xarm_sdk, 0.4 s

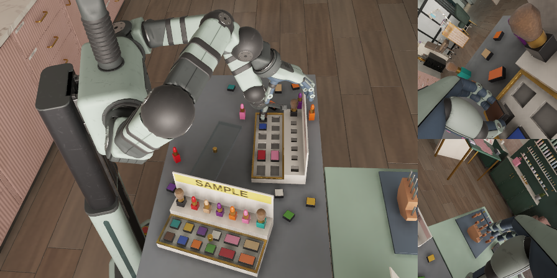R 462 -189 449, 0 0 -100, 100 0 0, 81, tips 13 -10 103, 18 89 104, 3 90 105, -11 90 102. L 496 174 48, 0 1 -100, -29 -96 0, 24, tips 12 -21 104, 20 -57 105, 5 -57 105, -8 -36 47. Base. Camera 217 -915 1120, 4 69 -72, 98 -17 -10
right.set_servo_cartesian([461.9, -189.1, 449.0, -179.9, -0.1, 90.0])
right.set_gripper_position(850)
right.move_thumb(12.5, -10.3, 103.3)
right.move_index(17.8, 89.0, 104.3)
right.move_middle(3.3, 89.6, 105.3)
right.move_ring(-10.6, 89.9, 102.2)
left.set_servo_cartesian([495.8, 173.6, 48.3, -179.7, 0.2, -16.7])
left.set_gripper_position(251)
left.move_thumb(12.1, -20.7, 104.1)
left.move_index(19.6, -56.9, 105.4)
left.move_middle(5.0, -57.3, 105.1)
left.move_ring(-8.2, -36.1, 46.7)
base.move(0.0, 0.0, 0.0)

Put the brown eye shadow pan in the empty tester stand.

right.set_servo_cartesian([462.1, -189.2, 448.9, -180.0, 0.0, 90.0])
left.set_servo_cartesian([496.3, 175.0, 48.1, -179.7, 0.2, -16.7])
left.set_gripper_position(95)
left.move_thumb(13.6, -30.4, 101.6)
left.move_index(19.0, -51.8, 104.2)
left.move_middle(4.9, -53.7, 103.3)
left.move_ring(-8.2, -35.7, 47.1)
base.move(-0.2, 0.1, 0.0)
